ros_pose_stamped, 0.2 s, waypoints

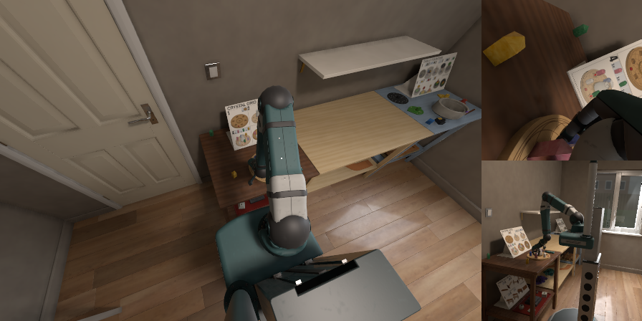R 461 -105 812, 7 -35 -93, 98 20 0, 9, tips 15 31 124, 15 65 125, 6 44 67. Base. Head -19 56. Camera 7 150 1661, 53 -18 -83, -32 -95 0
pose: {position: {x: 0.4607, y: -0.1050, z: 0.8116}, orientation: {x: 0.623, y: 0.761, z: -0.115, w: 0.140}}
gripper: {position: 0.0087}
thumb: {thumb_x: 0.0151, thumb_y: 0.0305, thumb_z: 0.1242}
index: {index_x: 0.0150, index_y: 0.0646, index_z: 0.1254}
middle: {middle_x: 0.0063, middle_y: 0.0438, middle_z: 0.0675}
base: {forward: 0.0000, left: 0.0000, turn_left: 0.000}
head: {pan: -0.328, tilt: 0.977}

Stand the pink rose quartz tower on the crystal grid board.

pose: {position: {x: 0.4608, y: -0.1050, z: 0.8075}, orientation: {x: 0.623, y: 0.761, z: -0.115, w: 0.141}}
gripper: {position: 0.0000}
thumb: {thumb_x: 0.0159, thumb_y: 0.0352, thumb_z: 0.1235}
index: {index_x: 0.0156, index_y: 0.0594, index_z: 0.1242}
middle: {middle_x: 0.0062, middle_y: 0.0438, middle_z: 0.0674}
